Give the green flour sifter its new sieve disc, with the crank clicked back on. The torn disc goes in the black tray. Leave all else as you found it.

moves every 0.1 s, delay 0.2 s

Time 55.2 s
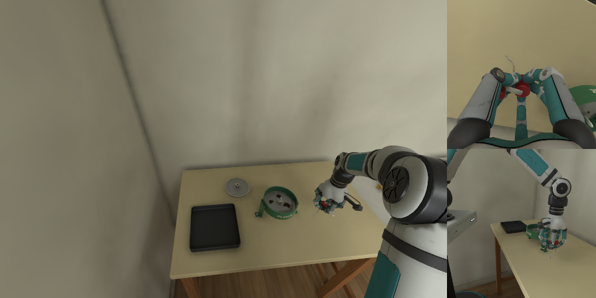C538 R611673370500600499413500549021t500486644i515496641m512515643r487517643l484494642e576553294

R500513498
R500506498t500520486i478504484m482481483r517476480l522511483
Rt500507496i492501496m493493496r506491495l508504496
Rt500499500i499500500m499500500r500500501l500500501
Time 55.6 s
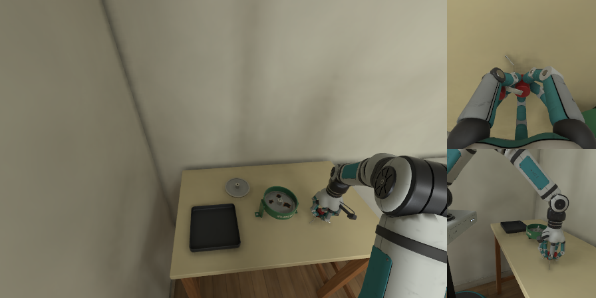C538 R612685370500600500413500549021t500486644i515496641m512515643r487517643l484494642e579557298

Ri500499500m500501500l499500500
Rt500500499i500500499r500500499
Rt500500499i500500499m500500499r500500499l499501499
R500500499t500498499i502499499m501502499r498502499l498500499
Rt500490501i508497502m504507501r495506501l491498502
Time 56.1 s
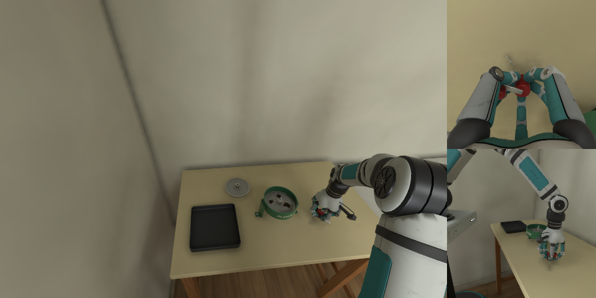C538 R612685370500600500413500549025t500483645i518496642m514516644r486519644l483493643e579557299

Rt500487502i513495504m506511503r494509502l487497503
Ri510496504m504508503r496506502l490498503
R500492499m502504502l496499502
R500481499i501499502m500500501r500500501l500500501
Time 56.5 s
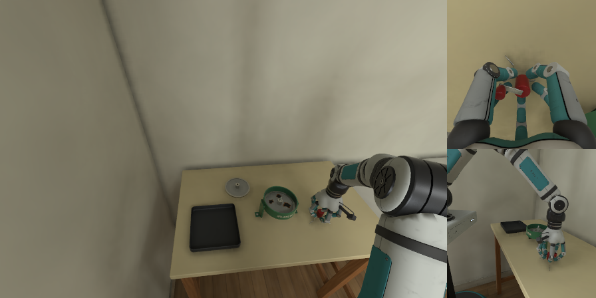C538 R612685370500600500413500549046t500471646i528492645m519525645r481526646l472490645e579557299

R500468499i499500501m499499501r501499501
R498457499m498498500r502498500
R491452500r502498500
R481454502m500499500r500499500l499500500
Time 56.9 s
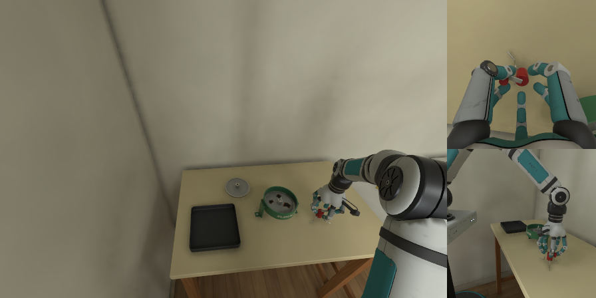C538 R611673370500600500413500549047t500470646i529491646m518525647r481526647l471490646e576552293

R469462504t500504500i497501500m498497500r502498500l502501500
R459471505t500502499i497501499m498497499r502497499l502501499
R453481506t500509496i488504495m492489495r508489495l512504495
R451488506t500501500i498500500m499499500r501498500l501500500
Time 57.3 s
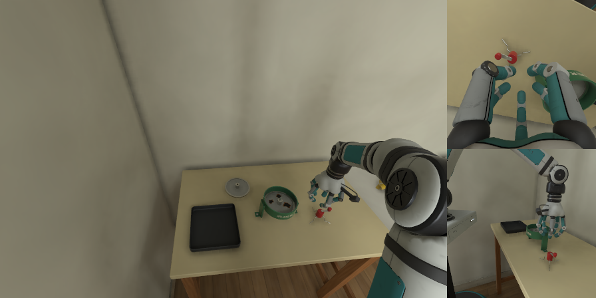C538 R601657372500600500413500549042t500472646i527491646m517523647r483524646l472491646e571547287

R450494506t500502500i497501499m498497499r502498499l502501500
R449499507t500508497i489503495m493490495r507491495l511504496
R453506506t500498501i503499501m501502501r498502501l497499501
R461515504t500496502i506498503m504505503r496504503l496499503
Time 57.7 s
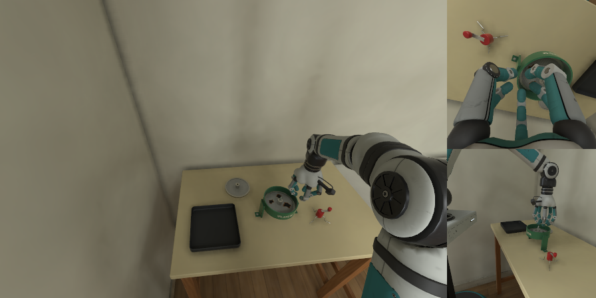C538 R576653375501600500413500549027t500478644i519494643m512516644r488517644l479493644e561544285

R475523502r495507504
R489529501r498503502l497499502
R497528500
R500523499m500501500
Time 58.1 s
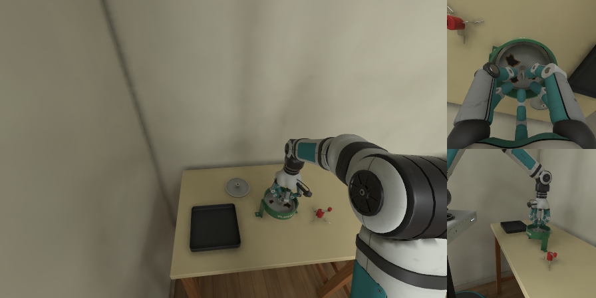C538 R565661377500600500413501549036t500474646i524492646m515520646r485521646l475492647e558546288

R500516498
R500509498
R501503499
R501501499
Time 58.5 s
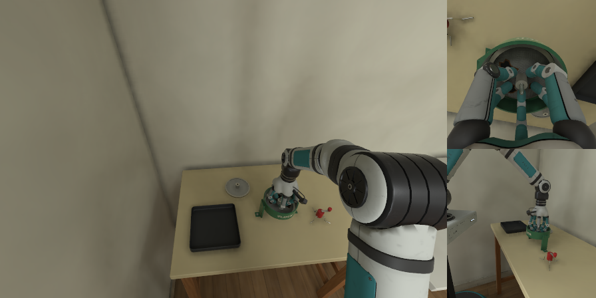C538 R564671377500600500413500549037t500474646i525492646m516521646r484521647l475492647e558549293

hold
Rl501500500
Rt500503500i497501500m498497500r502497500l504501500
Rt500505500i496501500m497496500r503496500l505502500
Rr503496500l505502500
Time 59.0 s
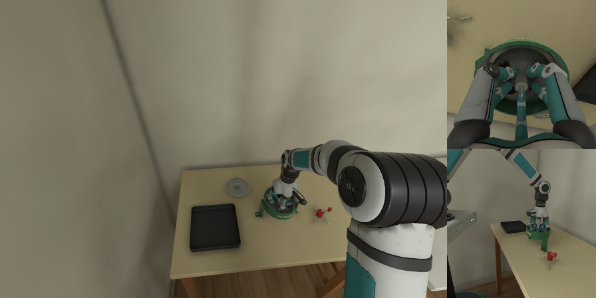C538 R564671377500600500413500549037t500474646i525492646m515521646r484521647l475492647e558549294

Rt500505500i496501500m497496500r503496500l506502500
Rt500505500i496501500m497496500r503496500l506502500
Rt500505500i496502500m497496500r503495499l506502499
Rt500505500i496502500m497496500r503495499l506502499
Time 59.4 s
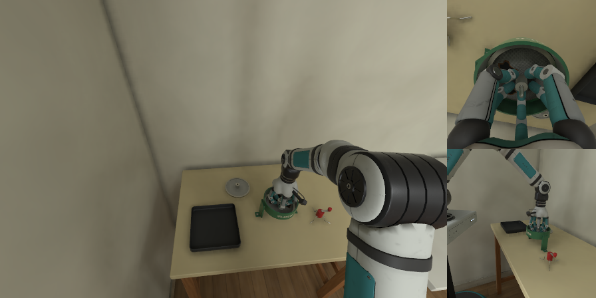C538 R564671377500600500413500549025t500480646i521493646m512517647r488517647l481494647e558549294

Rt500505500i496502500m500499500r503496500l501500499
Rt500499500i495501500r501500500
Rt500502498i498500499m497497498r502498498l504501498
Rt500511494i488504493m490487492r509488492l516505492
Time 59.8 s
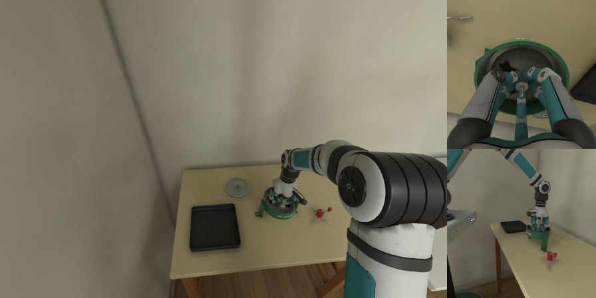C538 R564671377500600500413500549020t500483647i516495647m511515647r490514647l484495647e558549294

Rt500517491i480506487m486481486r513481486l523508486
Ri480506487
hold
Rl520508487
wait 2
R500492499
R500483499
R500472498t500516491i479506487m486480486r513481486l521509486
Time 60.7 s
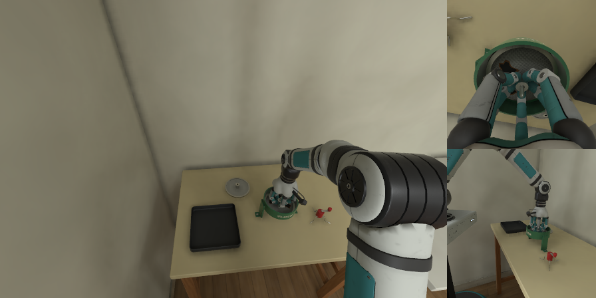C538 R564671377500600500413500549016t500485646i515495646m510514647r491513646l486495646e558549294

R500463498t500515492i481506488m487482487r512482487l520509487
R493460497t500516491i479506487m486481486r512481486l521510486
R482463494t500515491i481506487m487482486r512482487l520509487
R470471491
